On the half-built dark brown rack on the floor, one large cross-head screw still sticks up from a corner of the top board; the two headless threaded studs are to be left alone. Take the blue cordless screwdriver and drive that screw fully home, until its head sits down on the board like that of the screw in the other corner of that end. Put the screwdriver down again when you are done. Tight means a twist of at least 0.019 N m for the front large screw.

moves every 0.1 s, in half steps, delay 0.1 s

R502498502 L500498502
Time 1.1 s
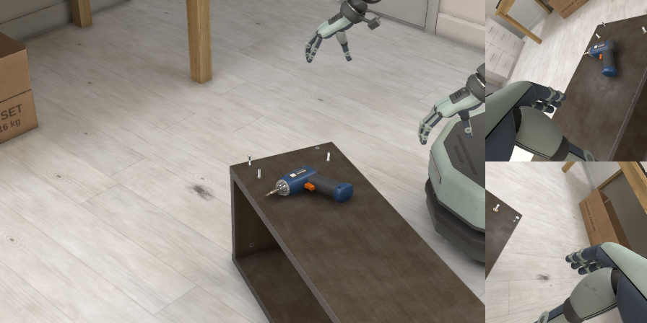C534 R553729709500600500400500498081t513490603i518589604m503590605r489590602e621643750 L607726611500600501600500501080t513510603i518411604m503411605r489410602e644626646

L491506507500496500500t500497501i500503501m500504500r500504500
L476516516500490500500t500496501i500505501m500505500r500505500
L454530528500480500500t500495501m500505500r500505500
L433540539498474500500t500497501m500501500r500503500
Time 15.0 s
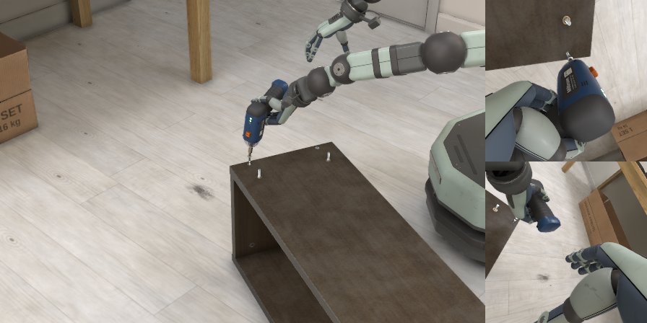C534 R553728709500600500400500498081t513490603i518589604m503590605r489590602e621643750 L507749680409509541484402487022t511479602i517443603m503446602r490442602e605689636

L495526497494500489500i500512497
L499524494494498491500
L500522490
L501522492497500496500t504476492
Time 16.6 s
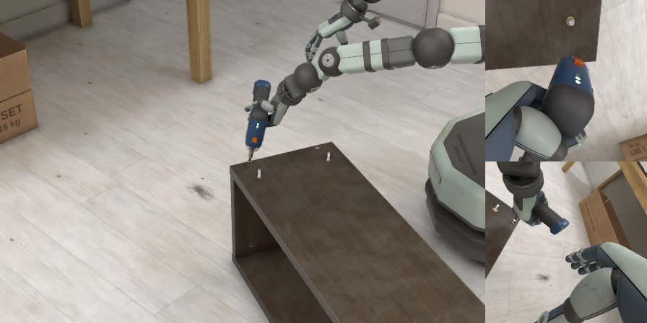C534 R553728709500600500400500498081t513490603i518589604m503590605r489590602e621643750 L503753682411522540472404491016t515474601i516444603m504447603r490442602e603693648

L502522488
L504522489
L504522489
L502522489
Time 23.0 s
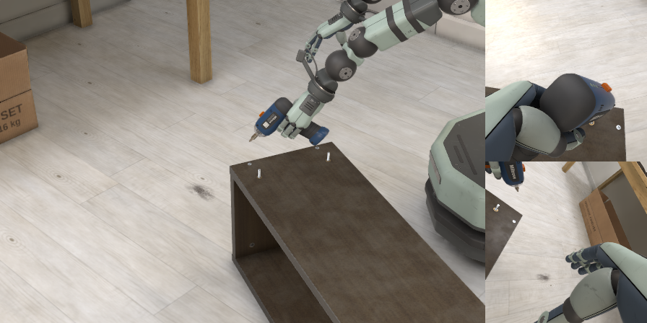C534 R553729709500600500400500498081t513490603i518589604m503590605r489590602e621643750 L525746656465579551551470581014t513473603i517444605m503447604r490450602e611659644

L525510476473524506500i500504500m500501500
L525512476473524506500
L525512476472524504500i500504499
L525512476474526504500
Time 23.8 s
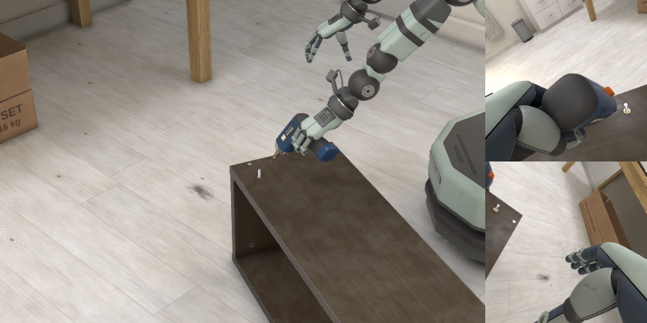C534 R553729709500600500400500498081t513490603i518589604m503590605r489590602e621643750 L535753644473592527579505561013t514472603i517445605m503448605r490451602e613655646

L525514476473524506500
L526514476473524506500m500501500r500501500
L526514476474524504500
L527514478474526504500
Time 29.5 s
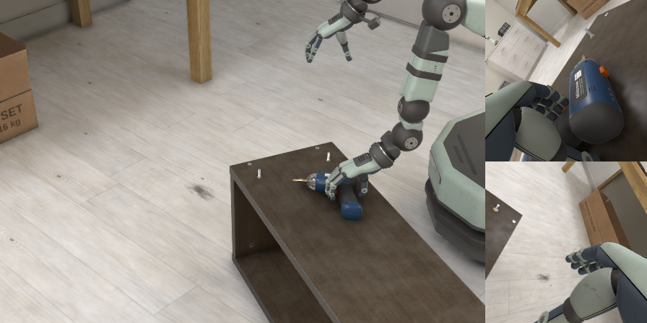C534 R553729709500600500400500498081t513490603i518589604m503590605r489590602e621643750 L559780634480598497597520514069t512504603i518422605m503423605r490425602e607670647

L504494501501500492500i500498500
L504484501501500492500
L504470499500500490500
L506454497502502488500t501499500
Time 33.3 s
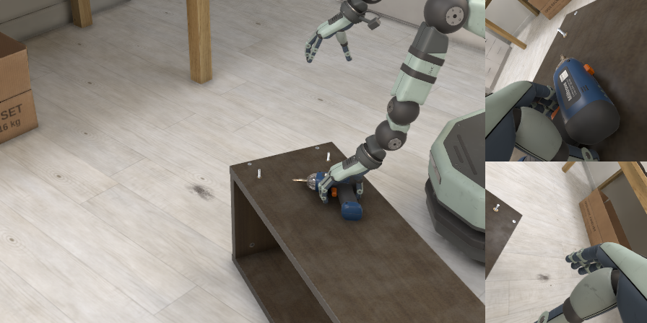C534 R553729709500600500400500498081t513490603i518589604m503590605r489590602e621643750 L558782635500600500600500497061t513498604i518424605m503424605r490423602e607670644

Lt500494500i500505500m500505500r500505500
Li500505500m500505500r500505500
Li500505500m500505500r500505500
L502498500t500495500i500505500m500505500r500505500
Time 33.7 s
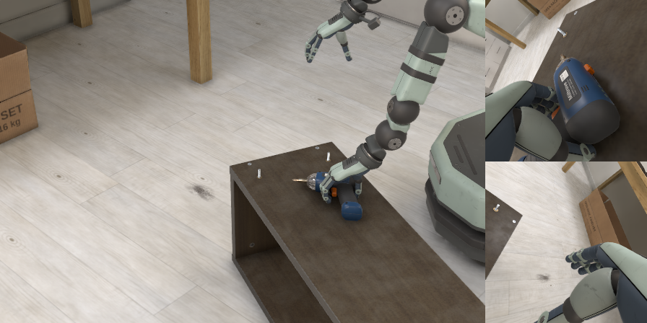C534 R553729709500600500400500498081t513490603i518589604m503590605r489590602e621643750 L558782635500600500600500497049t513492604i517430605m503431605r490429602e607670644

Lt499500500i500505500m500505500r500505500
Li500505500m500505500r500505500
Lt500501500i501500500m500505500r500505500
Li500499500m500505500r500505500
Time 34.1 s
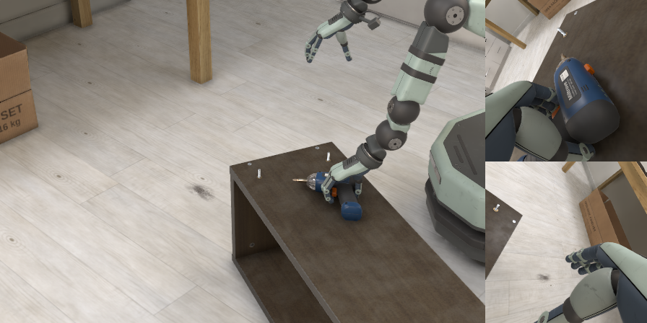C534 R553729709500600500400500498081t513490603i518589604m503590605r489590602e621643750 L558782635500600500600500497045t512492604i517433605m503436605r490434602e607670644

Li500499500m500505500r500505500
L500500502t500495500i500503500m500499500
Lt500490500i500506500m500499500
Lt500486499i500508499m500500499
Lm500503499
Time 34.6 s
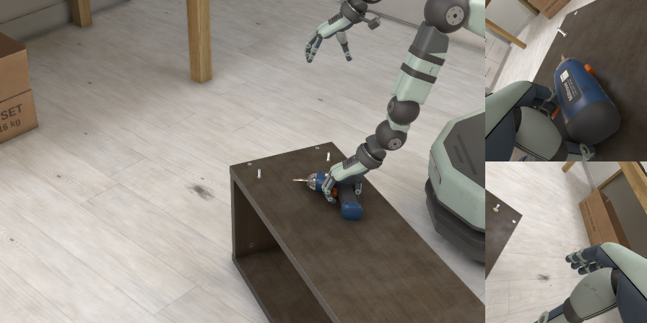C534 R553729709500600500400500498081t513490603i518589604m503590605r489590602e621643750 L558782635500600500600500497043t513491604i518434605m503437605r490440602e607670644

Lt501488499i500508499m500505499r500502500
Lt501488499m500505499
Li500508499r500502500
hold
hold
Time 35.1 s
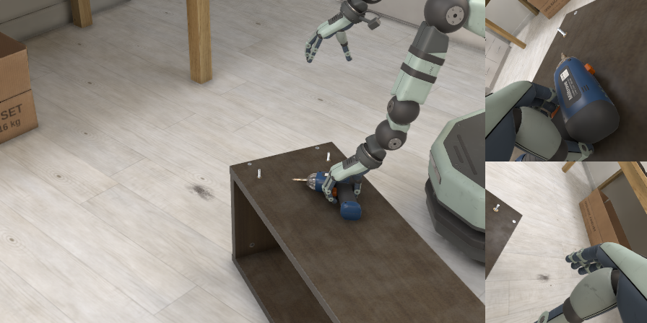C534 R553729709500600500400500498081t513490603i518589604m503590605r489590602e621643750 L558782635500600500600500497039t512489605i518436605m503439605r490442602e607670644

L502478500
L500456502t501489499i499506500m500502500
L495442509506494499500t501490499
L491442518514486496500t501492499i499506499
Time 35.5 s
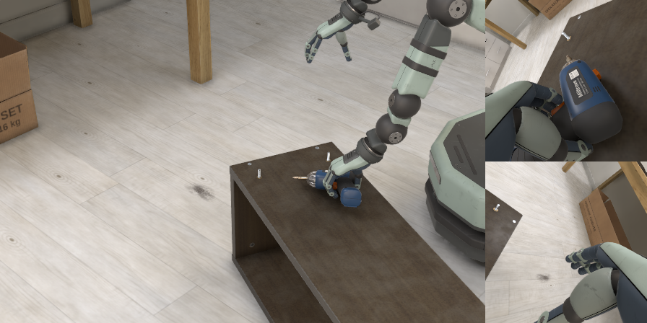C534 R553729709500600500400500498081t513490603i518589604m503590605r489590602e621643750 L558775636501600502600499499037t512488604i518435606m503441604r490442602e609664645

L488456524519478495500
L484470529523474494500
L483478533525474494500
L483478533525474492500
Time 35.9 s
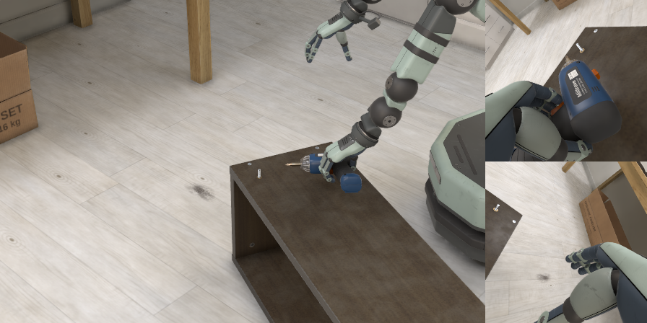C534 R553729709500600500400500498081t513490603i518589604m503590605r489590602e621643750 L555769641504599516599494514037t512488604i517435605m503441605r490442602e611659644

L485478531525474492500
L485478531525474494500
L485480533525474494500
L485478533525474492500
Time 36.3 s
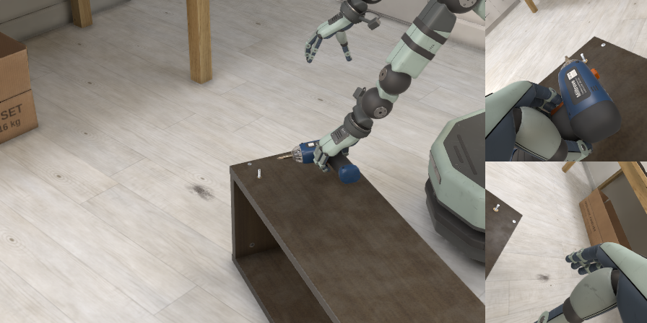C534 R553729709500600500400500498081t513490603i518589604m503590605r489590602e621643750 L552765649505593535594484531037t512488604i517435605m503441605r490442602e612658642

L487478530525474492500
L487480530523472494500
L485480533523472494500
L485480533525474492500
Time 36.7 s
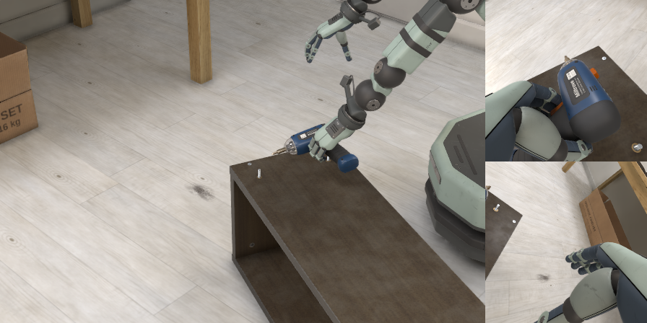C534 R553729709500600500400500498081t513490603i518589604m503590605r489590602e621643750 L548760657500584555583470547037t512488604i517435605m503441605r490442602e613657640

L487480532525474492500
L487480532525474494500
L487480532525474494500
L487480532523474492500
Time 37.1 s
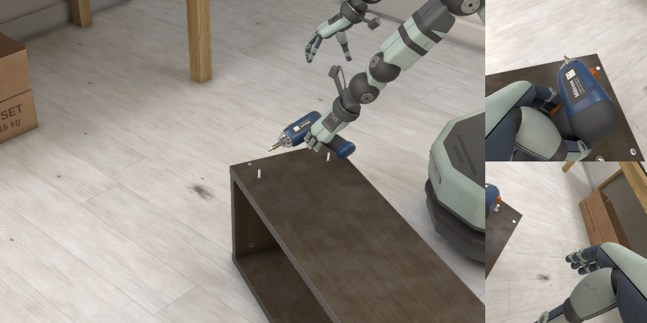C534 R553729709500600500400500498081t513490603i518589604m503590605r489590602e621643750 L544756664493572569571455554037t512488604i517435605m503441605r490442602e613658638

L487480532523474492500
L487480534525474494500
L487482532525474494500
L487482532525474492500
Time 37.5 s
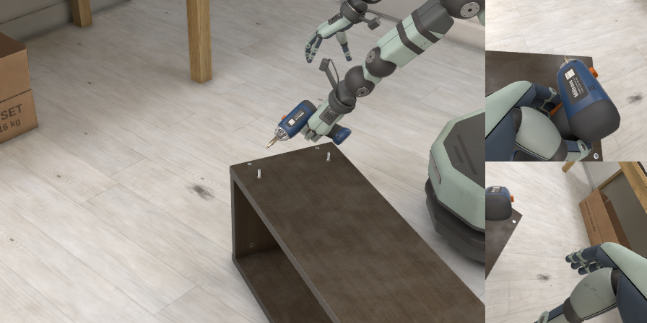C534 R553729709500600500400500498081t513490603i518589604m503590605r489590602e621643750 L541753671483561578558442557037t512487604i517434605m503441605r490442602e613658637

L489482532523474492500t502494500m500501500
L487484530523474492500
L481486521525474492500
L477490510525474494500
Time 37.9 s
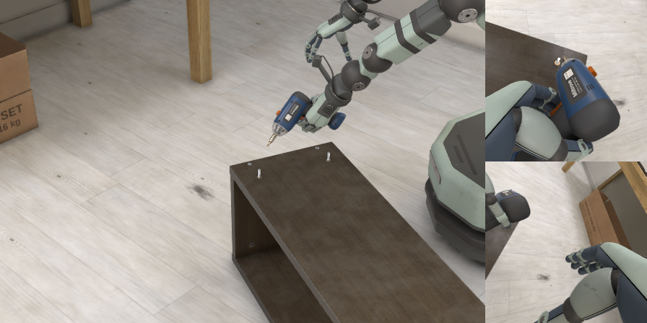C534 R553729709500600500400500498081t513490603i518589604m503590605r489590602e621643750 L537749678471547583543428555037t513488605i517434605m503441605r490442602e613660636

L476494502523474494500
L472494500523472492500
L472496500525472492500
L472494502525474494500
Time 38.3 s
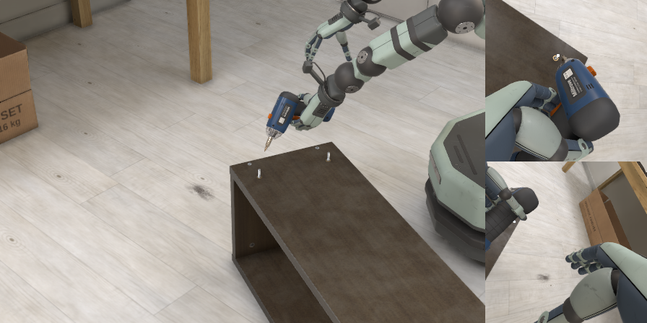C534 R553729709500600500400500498081t513490603i518589604m503590605r489590602e621643750 L530748678454532583525415547037t513487605i517434605m503441605r490442602e611666632

L474494502525474494500t500494499m500501499
L474494502523474492500
L474494502523474492500
L472492502525474492500
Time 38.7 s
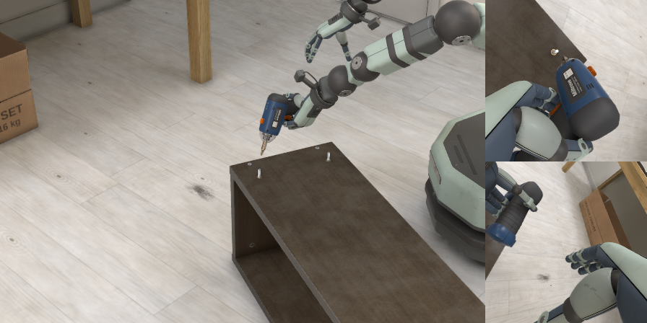C534 R553729709500600500400500498081t513490603i518589604m503590605r489590602e621643750 L524747679442522578514408536037t513487604i517434605m503441604r490442602e610670631

L472494502525474492500
L472494502523472492500
L474494504523472492500
L474492504525474494500
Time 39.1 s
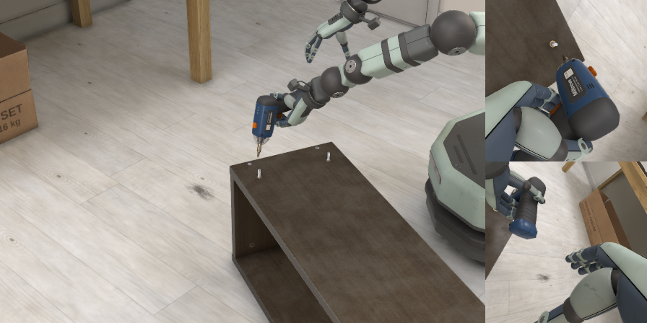C534 R553729709500600500400500498081t513490603i518589604m503590605r489590602e621643750 L517746679428512568502402519036t513487604i517434605m503441604r490442602e609676631

L472492502525474494500t499494499
L472494502523474492500
L472494504523474492500
L474494504523474492500
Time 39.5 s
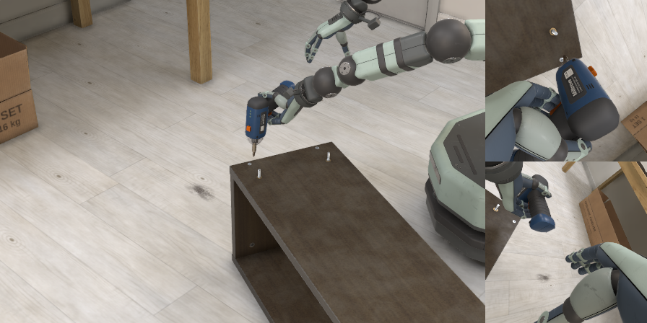C534 R553729709500600500400500498081t513490603i518589604m503590605r489590602e621643750 L510745679416505554494400500036t512486604i517434605m503441604r490442602e607681632

L480500503519478495500
L486508504514484496500
L492514503508492497500
L496516501504496499500
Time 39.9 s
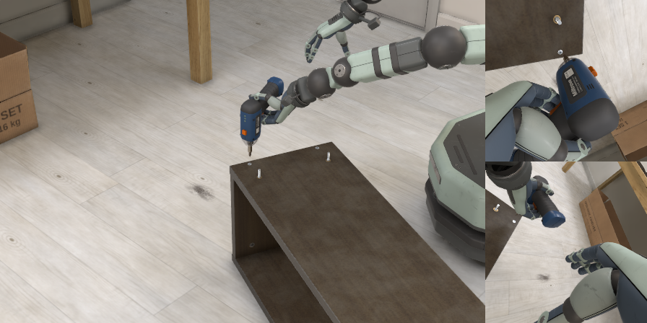C534 R553729709500600500400500498081t513490603i518589604m503590605r489590602e621643750 L506747679409503542490401486036t512486604i517434605m503441604r490442602e606686635

L500510502
L502502502
hold
hold
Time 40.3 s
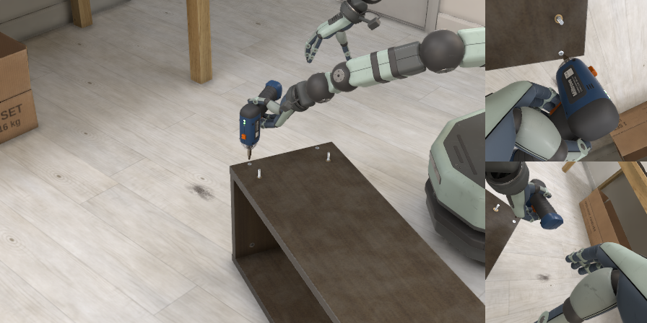C534 R553729709500600500400500498081t513490603i518589604m503590605r489590602e621642750 L505749679409502541491402485036t512486604i517434605m503441604r490442602e605688635

hold
hold
hold
hold
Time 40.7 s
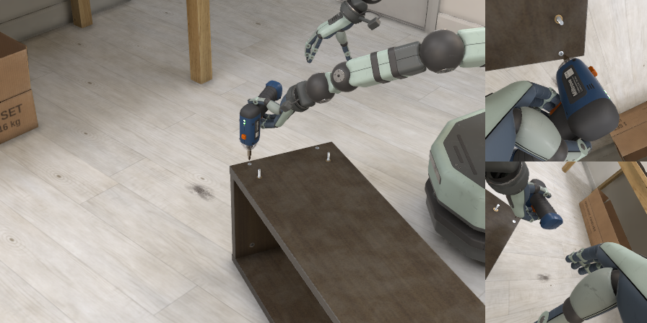C534 R553729709500600500400500498081t513490603i518589604m503590605r489590602e621642750 L505749679409502541491402485036t512486604i517434605m503441604r490442602e605688635

hold
hold
hold
hold
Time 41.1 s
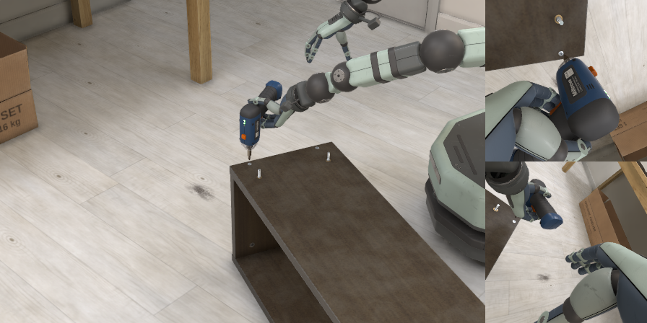C534 R553729709500600500400500498081t513490603i518589604m503590605r489590602e621642750 L505749679409502541491402485036t512486604i517434605m503441604r490442602e605688635

hold
hold
L503504506
L504510510
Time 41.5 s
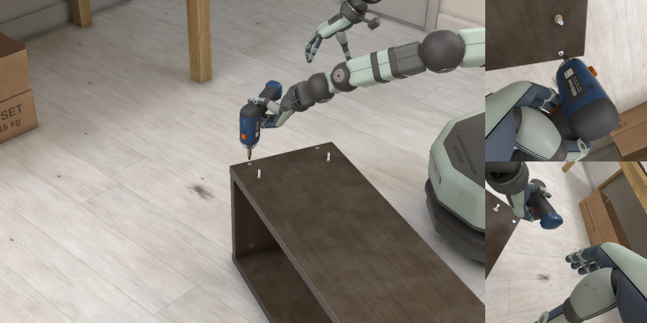C534 R553729709500600500400500498081t513490603i518589604m503590605r489590602e621642750 L506749679409502541491402485036t512486604i517434605m503441604r490442602e605689636

L503512508
L501508504
L500502502500500500500
hold
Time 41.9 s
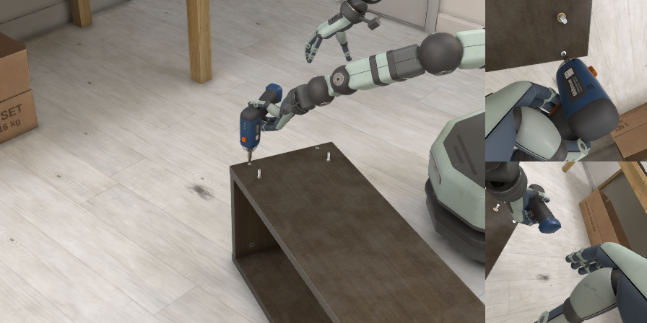C534 R553729709500600500400500498081t513490603i518589604m503590605r489590602e621643750 L506752680409502541491402485036t512486604i517434605m503441604r490442602e605691637

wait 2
L502498500
L504500499
L504504499
L502506500
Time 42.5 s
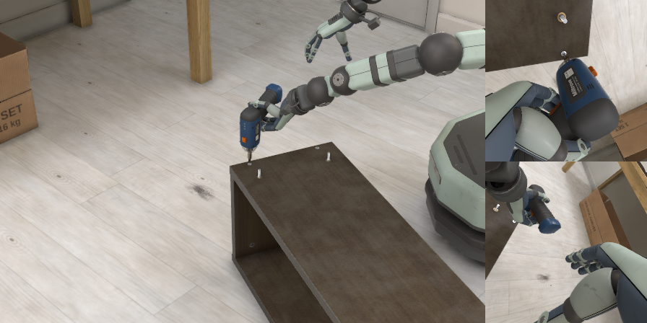C534 R553729709500600500400500498081t513490603i518589604m503590605r489590602e621642750 L506752680409502541491402485036t512486604i517434605m503441604r490442602e605691637

L500508500
L502508502
L502510500
L502510500
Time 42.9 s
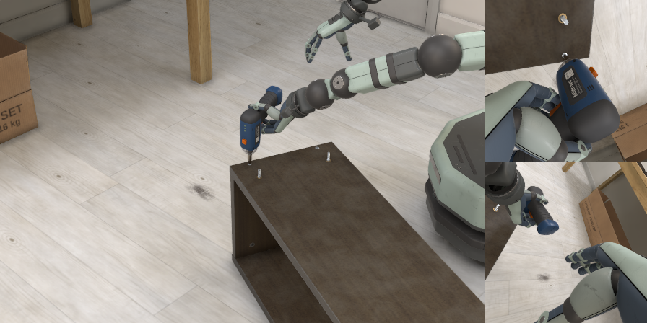C534 R553729709500600500400500498081t513490603i518589604m503590605r489590602e621642750 L506754680409502541491402485037t511488604i517435605m503441604r490442602e605692637

Lt502492500m500500501
L504506497
L504506497
Lt503490500i500504500
hold
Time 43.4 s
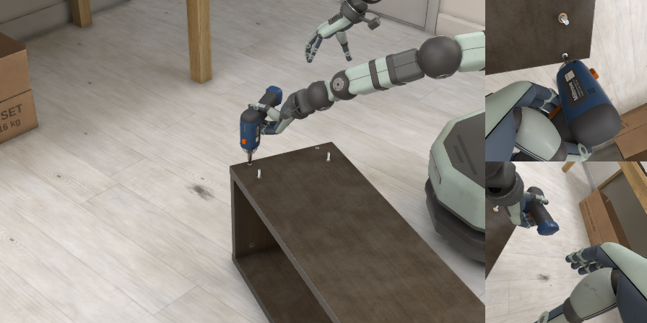C534 R553729709500600500400500498081t513490603i518589604m503590605r489590602e621643750 L506755680409502541491402484039t511491604i517437605m503441605r490442602e605693637

L504510497t504480497i500508499m500503499
L504516497t505468493i500515497m501506498
L504522497t506462489i500519495m501508497
L504524497i500517496
L503524493497500494500t504464488i501517495m500508497r500503500
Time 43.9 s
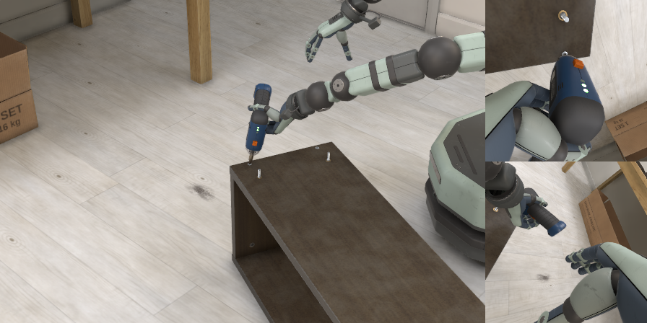C534 R553728709500600500400500498081t513490603i518589604m503590605r489590602e621643750 L505755682409500542492402483029t515485604i516442604m504443605r490442602e605694638

L504528485t500466489i501517495
R500500500 L504530485493502493500
R500500500 L503530483491504491500
R498500500 L504528487493506491500
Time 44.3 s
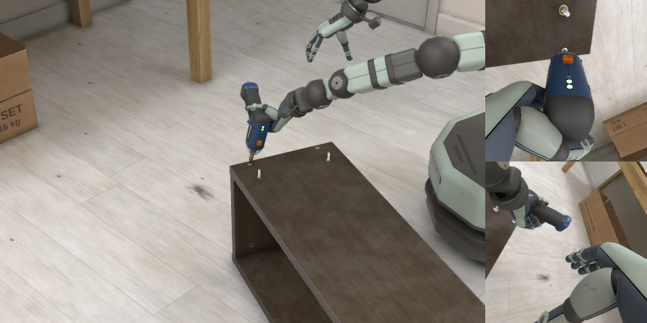C534 R554728709500600500400500498081t513490603i518589604m503590605r489590602e621643750 L504755682408501539491402483028t518486603i515442604m504447604r490445602e604695640

L506528489493506491500
L506528487493506491500
L506528487493506491500
L506528487493506491500
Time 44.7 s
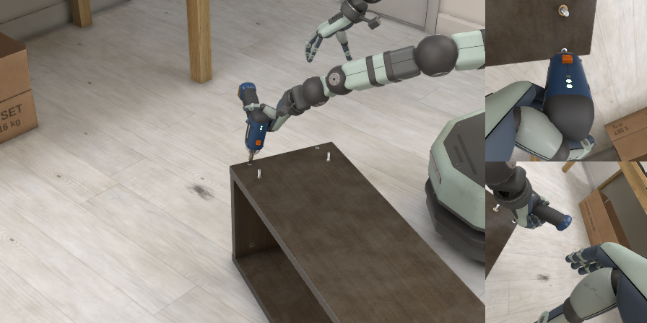C534 R553729709500600500400500498081t513490603i518589604m503590605r489590602e621643750 L503755682408505539488402484028t518486603i515442604m504447604r490445602e604695642

L506528487
L506526487493508491500
L506526487493508491500
hold
